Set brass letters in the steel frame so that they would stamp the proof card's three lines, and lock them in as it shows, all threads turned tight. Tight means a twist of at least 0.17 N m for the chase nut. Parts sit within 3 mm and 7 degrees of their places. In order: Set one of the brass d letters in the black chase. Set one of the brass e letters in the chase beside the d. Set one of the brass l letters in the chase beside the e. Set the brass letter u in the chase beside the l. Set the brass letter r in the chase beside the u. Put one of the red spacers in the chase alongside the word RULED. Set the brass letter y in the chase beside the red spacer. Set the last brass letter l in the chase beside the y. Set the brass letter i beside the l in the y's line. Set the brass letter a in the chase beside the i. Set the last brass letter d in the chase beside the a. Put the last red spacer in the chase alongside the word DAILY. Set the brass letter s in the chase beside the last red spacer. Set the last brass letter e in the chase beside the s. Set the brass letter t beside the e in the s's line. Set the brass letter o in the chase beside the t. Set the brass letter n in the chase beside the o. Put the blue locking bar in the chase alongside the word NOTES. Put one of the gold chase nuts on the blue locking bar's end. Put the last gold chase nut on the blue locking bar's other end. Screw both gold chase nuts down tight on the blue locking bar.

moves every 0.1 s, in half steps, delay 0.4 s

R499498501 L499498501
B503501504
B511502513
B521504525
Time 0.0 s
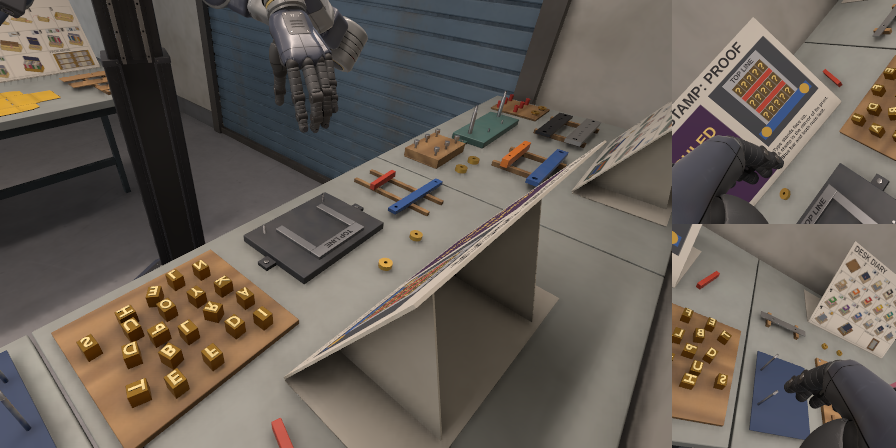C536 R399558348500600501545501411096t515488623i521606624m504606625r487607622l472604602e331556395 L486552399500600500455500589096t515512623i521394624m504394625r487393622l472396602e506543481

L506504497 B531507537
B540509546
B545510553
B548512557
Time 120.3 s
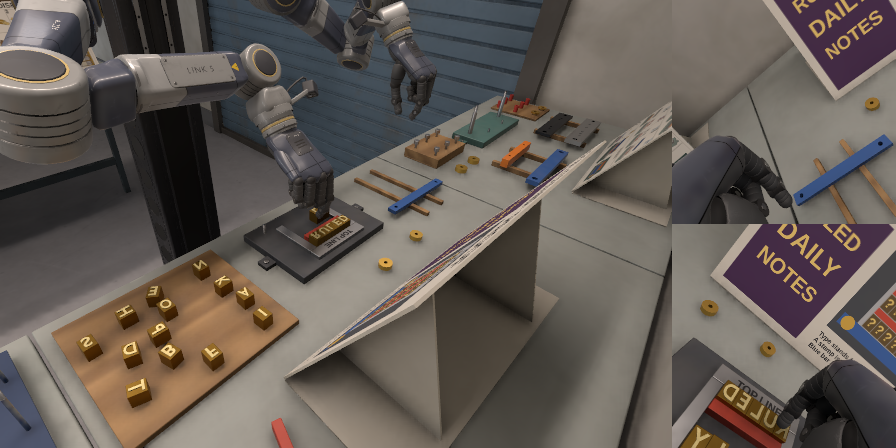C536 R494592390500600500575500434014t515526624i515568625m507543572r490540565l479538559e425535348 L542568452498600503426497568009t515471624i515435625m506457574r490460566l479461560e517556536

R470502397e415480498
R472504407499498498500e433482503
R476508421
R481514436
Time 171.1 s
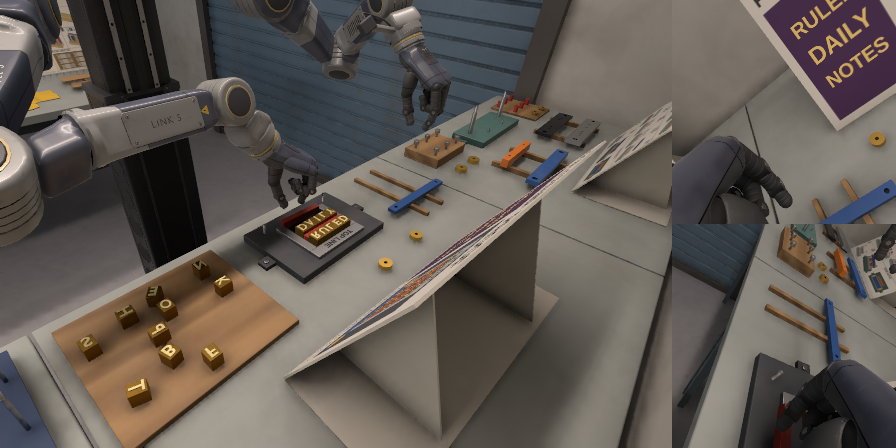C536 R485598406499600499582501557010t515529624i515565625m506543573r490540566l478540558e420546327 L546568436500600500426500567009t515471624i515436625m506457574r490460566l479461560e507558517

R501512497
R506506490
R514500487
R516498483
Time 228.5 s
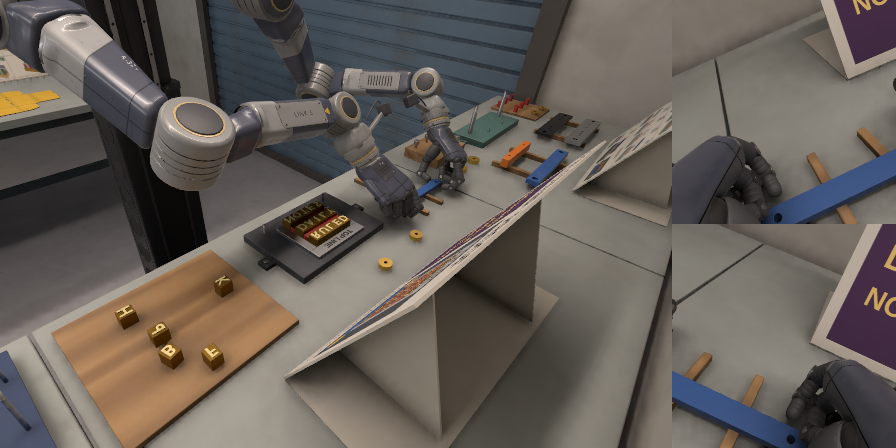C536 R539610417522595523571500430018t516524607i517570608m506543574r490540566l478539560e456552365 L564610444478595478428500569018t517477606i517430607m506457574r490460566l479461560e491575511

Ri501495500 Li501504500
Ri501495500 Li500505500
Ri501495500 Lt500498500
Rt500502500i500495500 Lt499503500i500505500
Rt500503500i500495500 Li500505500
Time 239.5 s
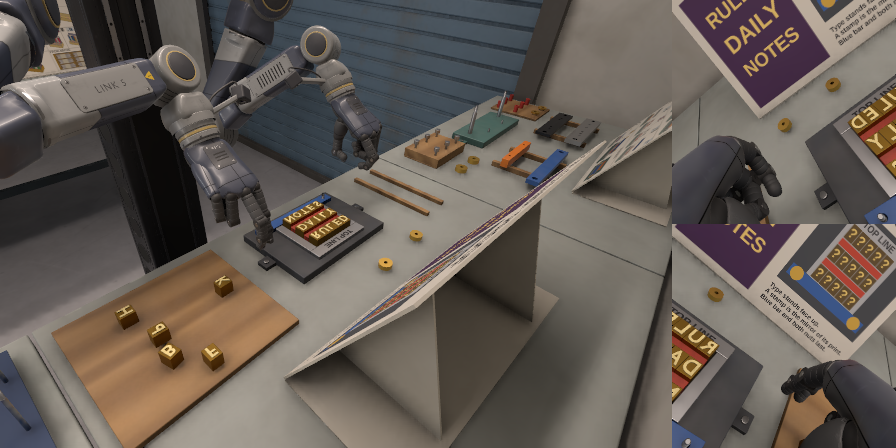C536 R468591376501600499574499433094t515491624i524598626m506601626r490540566l479540559e415540323 L514589428500600500426500567018t517476606i517430607m506457575r490459566l479461560e436584452

R552498502t500502498i500489500m500488500e527496511 L517488512501500502500e625500651
R544498504t500509500i500490500m500488500e525498510 L519490513e619478638
R540498501t500512500i500495500m500495500 L520486510e589474589
R539500499t500511500i500496500m500494500 L521486508e558480543
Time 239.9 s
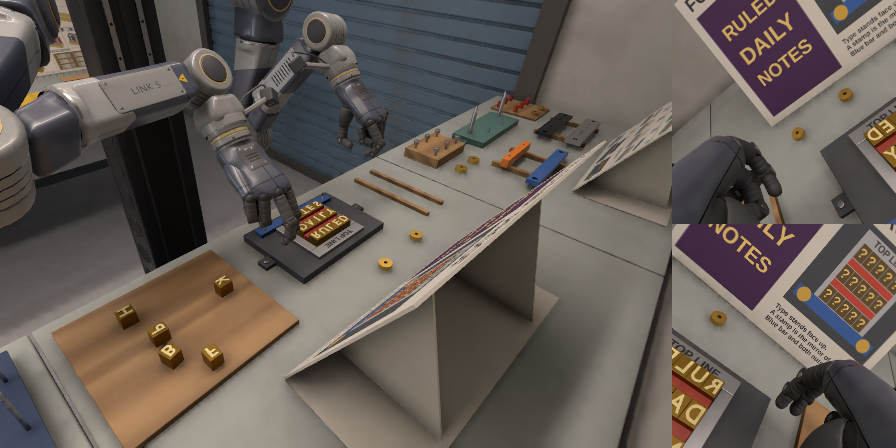C536 R481591376502600498574497433065t515504625i524582626m506585626r490540566l479540559e422540326 L517583429501600500426501567018t517476606i517430607m506457575r490459566l479461560e453591464

R539500499t500511500 L523486507e542484522
R553500499t500501500i500497500m500497500 L539480512500500500500e551478524
R580500500t500506499i500496499m500495499r500500499l500500499 L571468524e579462536
R596502501t500504500i500500499m501500500r500500501l500499500 L591460532e587450538
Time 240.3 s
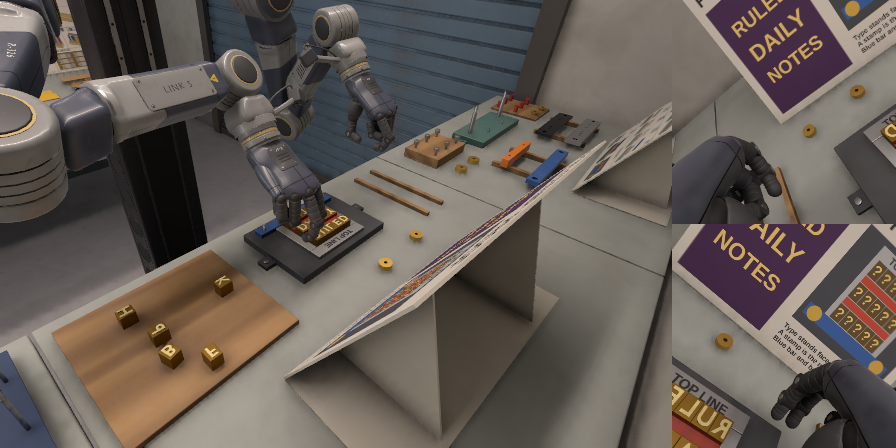C536 R491591376502600498574497433044t515513625i524572626m506574626r490540566l479540559e428539328 L522581431500600500426500567018t517476606i517430607m506457575r490459566l479461560e477589490

R589506502t500507499i500498499m500498499r500500499 L591458532
R573510501499500498500t500501500i500502501m500502500r500500501l500500501 L574464525
R559516499t499500500 L550474516
R547522497 L527484510
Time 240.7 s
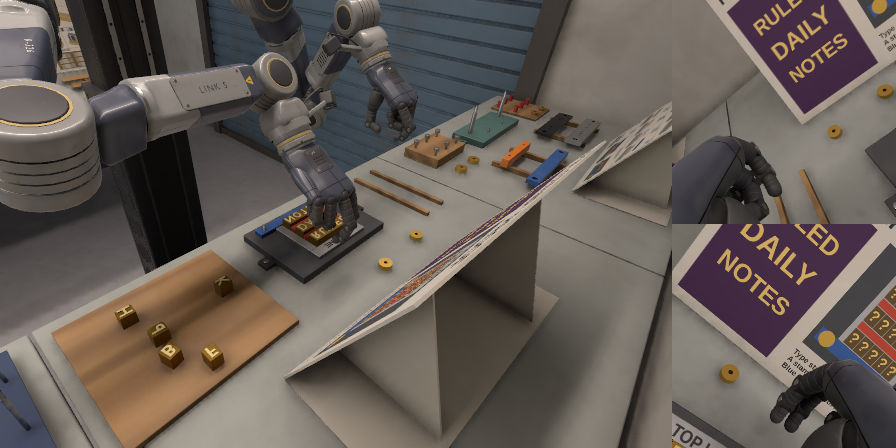C536 R506591376502600498574497433033t515521624i524568625m506568625r490540566l479540559e435538332 L534575435500600500426500567018t517476606i517430607m506457575r490459566l479461560e490583497

R537528498e519506522 L509492505
R527532501e515506517
R513534500
R504526500
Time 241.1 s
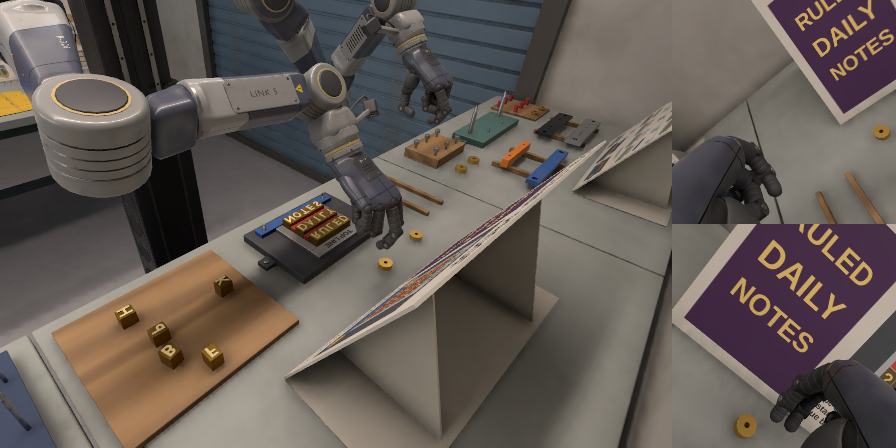C536 R522594376502600498574497433031t515524624i524570626m506570625r490540566l478539560e444538339 L548569440499600500426500567018t517476606i517430607m506457575r490459566l479461560e503575502

R500512500 L497498499
hold
hold
hold
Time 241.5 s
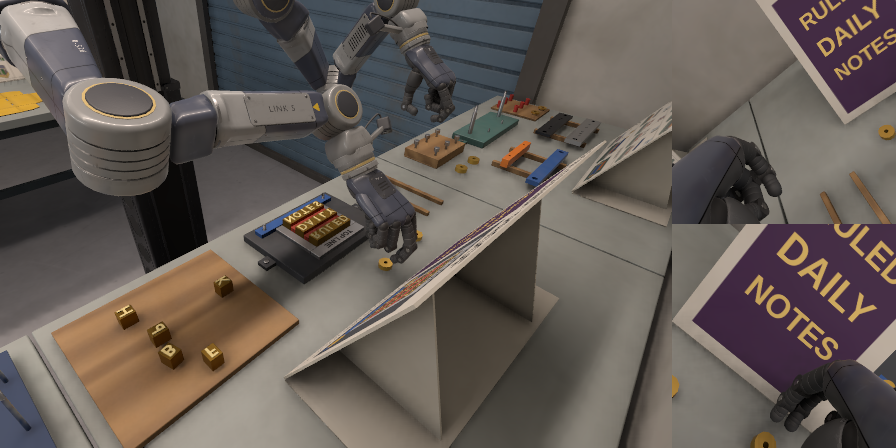C536 R527601376502600498574497433032t515523624i524570626m506570625r490540567l478539560e447540343 L549568440500600500426500567018t517476606i517430607m506457575r490459566l479461560e503574502

hold
hold
R495496498 L495498498
hold
R496498497
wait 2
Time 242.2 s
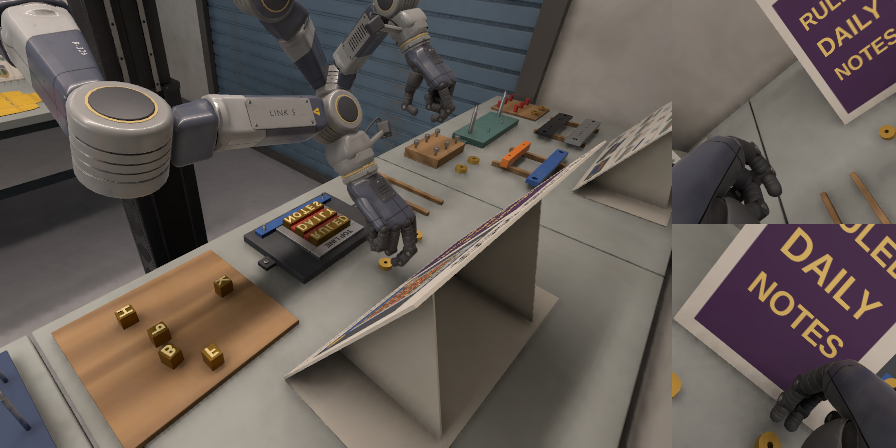C536 R528602376503600498574497433032t515523624i524570626m506570625r490540567l478539560e447541343 L549568440500600500426500567018t517476606i517430607m506457575r490459566l479461560e503574502

R499512498
R498524496500498500500
R496526497
R497520499
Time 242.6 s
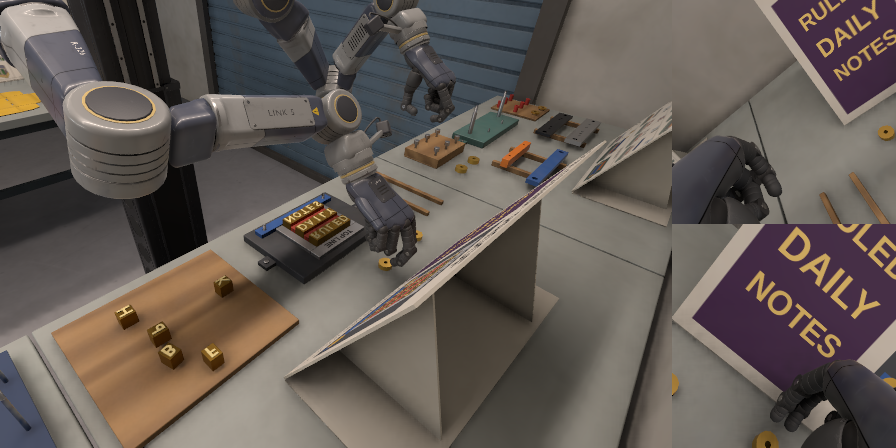C536 R527602376503600498574497433032t515523624i524570626m506570625r490540567l478539560e447541343 L549568440500600500426500567018t517476606i517430607m506457575r490459566l479461560e503574502

R498512501
hold
Rt501501500
hold
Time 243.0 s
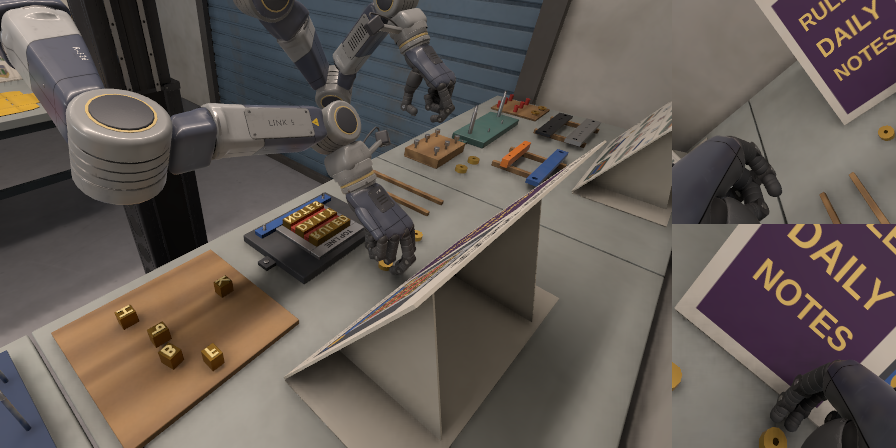C536 R527607375502600498574497433032t515523624i524570626m506570625r490540567l478539560e446543343 L549568440500600500426500567018t517476606i517430607m506457575r490459566l479461560e503574502

Rt501504500i500495499m500496500
Rt501511500i500494499m500490500
Ri500494500
Rt501506500i500496500m500495500
Rt501500500i500496501m500501500
